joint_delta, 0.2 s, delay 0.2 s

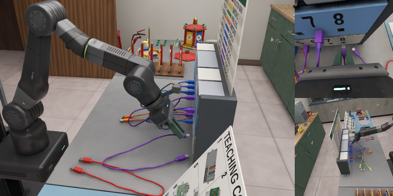R joints 8 33 73 8 37 -12, 704 -134 69, 61 0 -79, 0 -100 0, 13. Torso joints 253. Base. Camera 699 -855 591, -13 87 -48, 99 14 0

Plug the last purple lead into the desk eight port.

R498514479495508506487 B500500500
